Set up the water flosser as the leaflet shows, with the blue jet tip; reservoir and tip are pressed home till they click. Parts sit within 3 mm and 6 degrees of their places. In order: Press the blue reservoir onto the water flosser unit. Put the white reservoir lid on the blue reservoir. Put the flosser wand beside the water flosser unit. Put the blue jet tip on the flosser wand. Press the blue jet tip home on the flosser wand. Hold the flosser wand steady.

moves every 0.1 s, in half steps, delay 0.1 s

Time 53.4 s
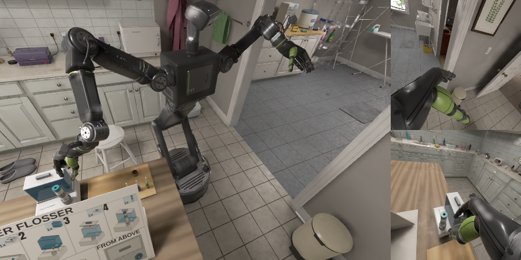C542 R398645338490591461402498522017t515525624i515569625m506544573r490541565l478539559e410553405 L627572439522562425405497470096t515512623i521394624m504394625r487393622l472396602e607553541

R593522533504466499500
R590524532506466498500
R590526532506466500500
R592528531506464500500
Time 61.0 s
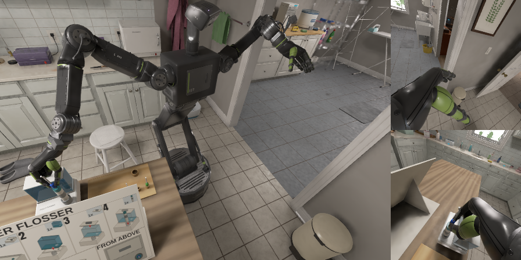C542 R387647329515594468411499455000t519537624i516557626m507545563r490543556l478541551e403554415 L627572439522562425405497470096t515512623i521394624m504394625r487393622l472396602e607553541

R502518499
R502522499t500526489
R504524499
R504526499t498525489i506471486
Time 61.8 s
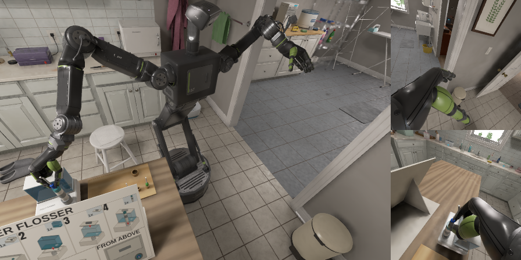C542 R387648329515593467411498455000t521537623i516557626m507545563r490543556l478541551e402555415 L627572439522562424405497470096t515512623i521394624m504394625r487393622l472396602e607553541

R506524500503498510500
R508524499504498511500
R510524497504500511500
R510524497504500513500
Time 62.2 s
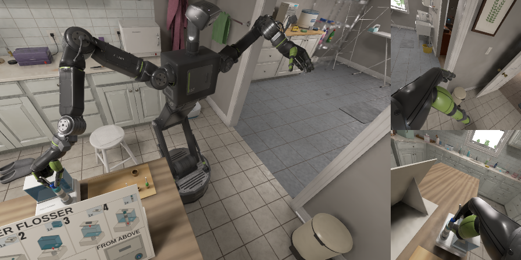C542 R387648330508594467411491455000t522538623i516557626m507545563r490543556l478541551e402556415 L627572439522562424405497470096t515512623i521394624m504394625r487393622l472396602e607553541

R510522497504498513500
R508522498502500508500
R506522498503500501500
hold
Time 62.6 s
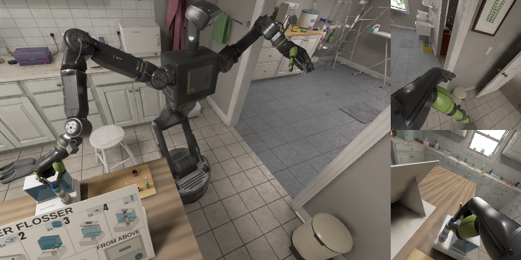C542 R388648330500594467412484455000t523539623i516558626m507545563r490543556l478541551e402557413 L627572439522562424405497470096t515512623i521394624m504394625r487393622l472396602e607553541

hold
R501514497t496518493i504477490
R501506497t498506498i501492497
R503504497t500499500i500501500
R501502497504500499500t500497500i499503500
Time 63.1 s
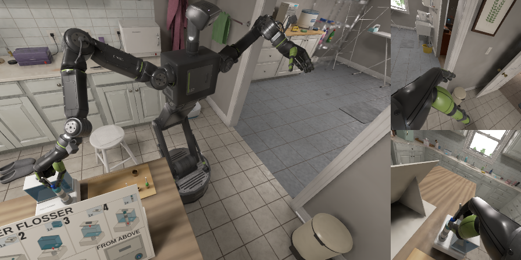C542 R388648330500594467412485455000t523538623i517559626m507545563r490543556l478541551e402557414 L627572439522562425405497470096t515512623i521394624m504394625r487393622l472396602e607553541

R499498496511498496500t500495500i500504500
R498490492520498491500t496491501i499507499m500498503r500499502l500499501
R499486490524498490500t494492501i499505499m500499504r500498506l501498505
R501488489524498490500t494496501i499502499m500499508r500500505l500499504
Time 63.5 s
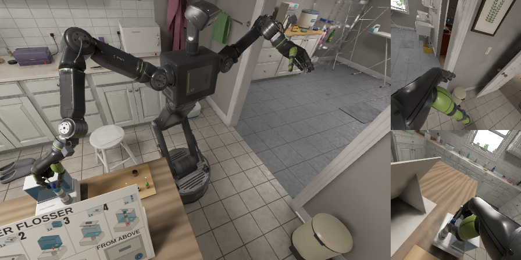C542 R387648329505597478412494453008t521531623i515565626m507544565r490542558l478541552e406553410 L627572439522562425405497470096t515512623i521394624m504394625r487393622l472396602e607553541

R503492495515498493500t496499501r500500503l500499502
R502496499i500499500m500500503r500500502l500500502
Rm500500502r500500502
Rt499500500m500500502r500500502
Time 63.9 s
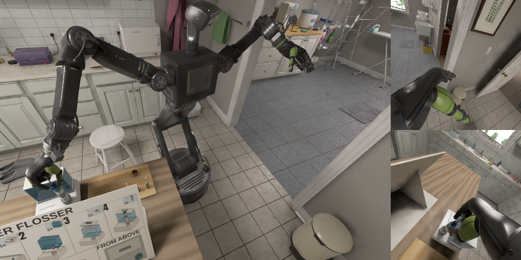C542 R388647328509599487413501452011t516529625i515566625m507543571r490541562l478540556e408553408 L627572438522562425405497470096t515512623i521394624m504394625r487393622l472396602e607553541

Rr500500502l501500502
Rm499500502
Rm499501502
Rr500499501l500500501
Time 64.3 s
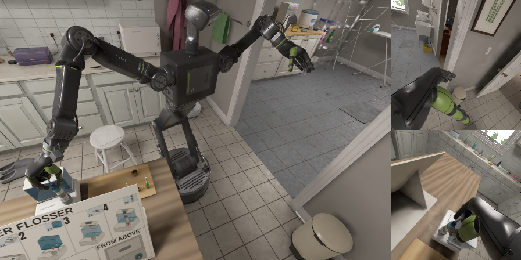C542 R388647328509599486412501452011t515529625i515566625m506543573r490541565l479539559e408553408 L627572439522562425405497470096t515512623i521394624m504394625r487393622l472396602e607553541

R501496502501500497500
R501496504503500497500r500499501
hold
R501498502
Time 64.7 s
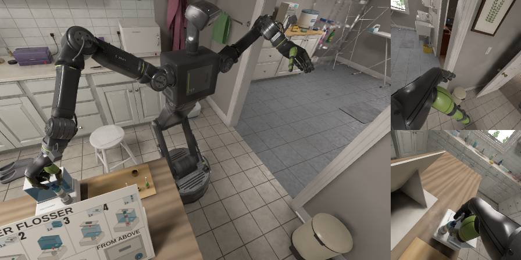C542 R388647328510599488413503452011t515529625i515566625m506544574r490540566l478539559e407553408 L627572439522562425405497470096t515512623i521394624m504394625r487393622l472396602e607553541

hold
hold
R501500504499500498500
R499502504499500496500
hold
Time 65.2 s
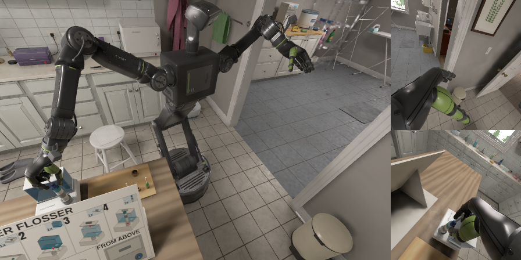C542 R388647328511599488413504452011t515529625i515566625m506544574r490540566l478539559e407553409 L627572438522562425405497470096t515512623i521394624m504394625r487393622l472396602e607553541

hold
hold
R503496501501500502500t500505500i500496500
R503494501499500504500
R503494501t500505500i501496500
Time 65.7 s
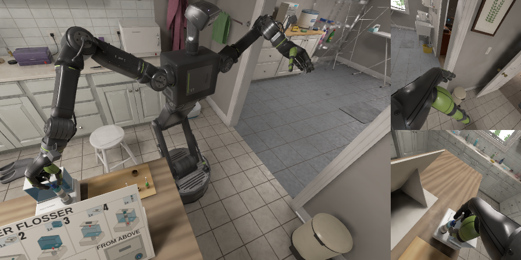C542 R387647328511599488413504452008t515531625i515564625m506544574r490540566l478539559e407553409 L627572439522562425405497470096t515512623i521394624m504394625r487393622l472396602e607553541

Rt500505500i501495500
R503498501499500503500t499505500
R503500503497500503500t500503500i500495500
Rt500505498i500495498m500500499
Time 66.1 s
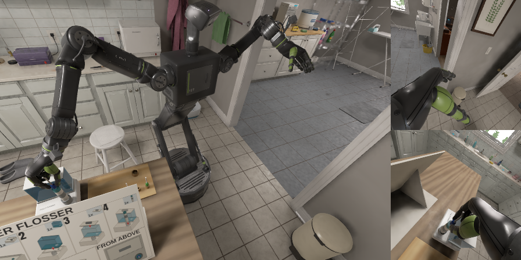C542 R388647328510599487413502452002t515535625i516560626m506544575r490540566l478539559e408553408 L627572439522562425405497470096t515512623i521394624m504394625r487393622l472396602e607553541

Rt501511496i501490496m500500497r500500497l501500498
Rt502517494i503486494
Rt502516494m500500497r500500497l501500497
Ri502486495m500500497r500500497
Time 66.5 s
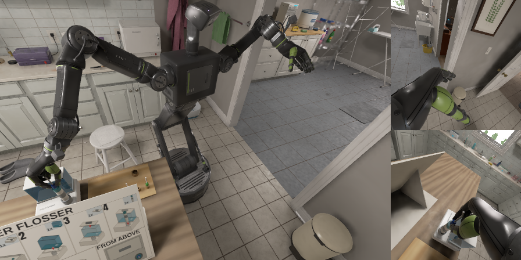C542 R388647329509599486413501452000t515536624i516559625m506544572r490540564l479539558e408553408 L627572439522562425405497470096t515512623i521394624m504394625r487393622l472396602e607553541

Ri501485495m500500497r500500497l500500498
Rt502518493i502482493m500500497r500500497l500500498
R501502502t503525489i505475488m500500497r500500497l500500498
R501506504t503527488i505474488m500500497l500501498
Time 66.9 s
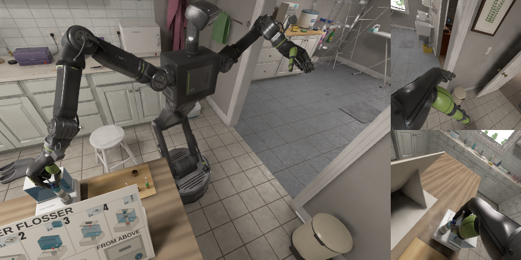C542 R388647328509599486413501452000t515537624i516559625m506544569r490540560l479540555e408553408 L627572439522562425405497470096t515512623i521394624m504394625r487393622l472396602e607553541

R501510504m500500497r500501498l500501498
R501512502m500500497r500501498l500501498
R501516502
R501520502m500501498r500501499l500501499
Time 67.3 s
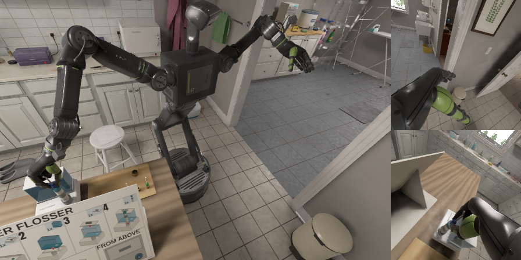C542 R388647329509599485413500452000t515537624i516558625m506545565r490541558l478541552e408553408 L627572439522562425405497470096t515512623i521394624m504394625r487393622l472396602e607553541

R501522502
R500524500
Rr499501499
R501518504502500499500
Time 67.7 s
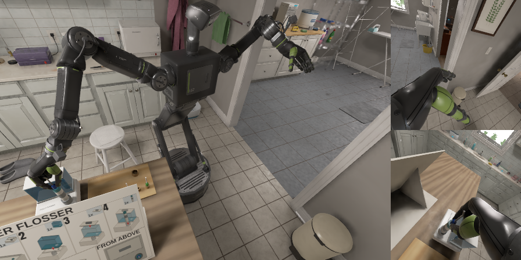C542 R388649329509598485412500452000t515537624i516558625m506546563r490541557l478542551e407554408 L627572439522562425405497470096t515512623i521394624m504394625r487393622l472396602e607553541

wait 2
R500518500
hold
Rt502520492i503480492r500501500
R501512502t501507498i501493498
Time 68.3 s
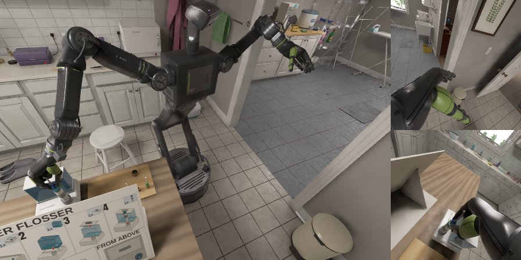C542 R388648329508598484412500452000t515537624i516558625m506546563r490542556l478542551e407554408 L627572439522562425405497470096t515512623i521394624m504394625r487393622l472396602e607553541

R501506502t500499500i500501500r500499500
Rt500497500i500503500r500499500
R500502500t500495500i500505500
R499484503t500492500i500507500m500499505r500500503l501498502
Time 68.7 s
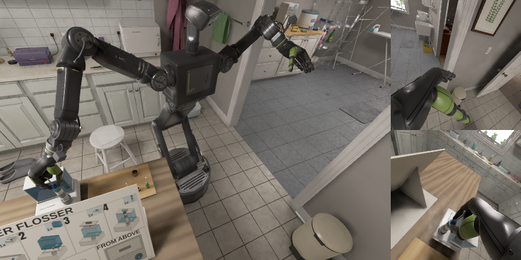C542 R388649329509599485412501452004t515534624i516561625m506546563r490542556l478542551e407554408 L627572439522562425405497470096t515512623i521394624m504394625r487393622l472396602e607553541

R500464506t500492500i499508500m500500505r500499504l500499503
R500446513t500496500i499503500m500500505r500499507l500498506
R502434518i499499500m500501504
R512430532m500498505r500500504l500500503
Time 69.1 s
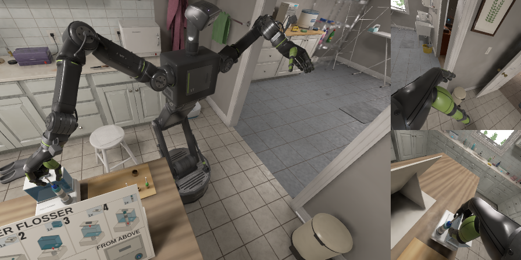C542 R387641330509599486412501452015t515527624i515568625m506545569r490540562l478539556e408550411 L627572438522562425405497470096t515512623i521394624m504394625r487393622l472396602e607553541

R525430545r500500502l501500502e513458561
R532436553m500499503r500500502e499472574
R534444554e483490579
R529456545500500500500l500500501e480504567
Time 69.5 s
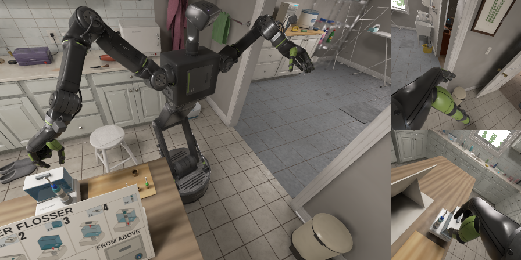C542 R392627340509599485412501452013t515527624i515567625m506543573r490540566l479539559e410542424 L627572439522562425405497470096t515512623i521394624m504394625r487393622l472396602e607553541

R521470533e482510548
R512484517e489508525
Re496504508
hold
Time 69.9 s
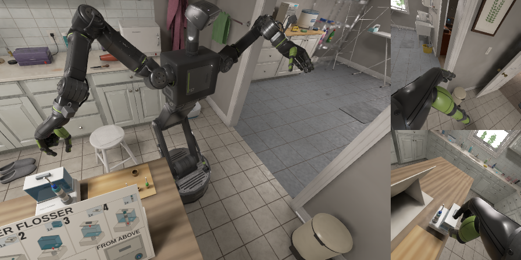C542 R396622346509598485412500452013t515527624i515566625m506543574r490540566l478539560e407543435 L627572439522562425405497470096t515512623i521394624m504394625r487393622l472396602e607553541

hold
hold
hold
hold
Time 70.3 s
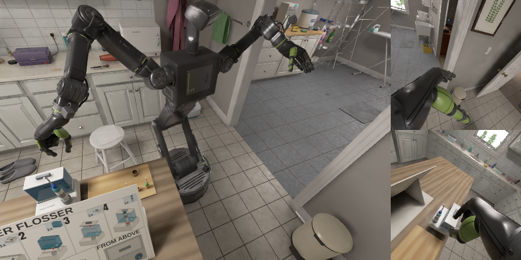C542 R396622345509599485412501452013t515527624i515566625m506543574r490540566l478539560e407543435 L627572439522562425405497470096t515512623i521394624m504394625r487393622l472396602e607553541

hold
hold
hold
hold
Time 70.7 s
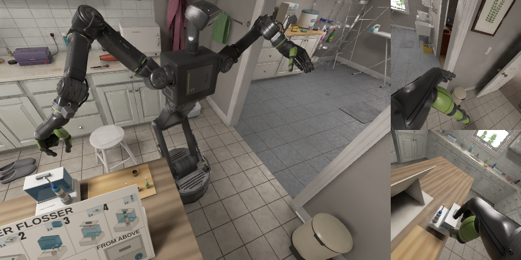C542 R396622345509599485412501452013t515527624i515566625m506543574r490540566l478539560e407543435 L627572439522562425405497470096t515512623i521394624m504394625r487393622l472396602e607553541

hold
hold
hold
hold
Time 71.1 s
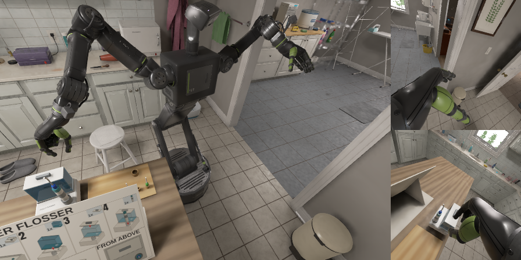C542 R396622345509599485412501452013t515527624i515566625m506543574r490540566l478539560e407543435 L627572439522562425405497470096t515512623i521394624m504394625r487393622l472396602e607553541

done
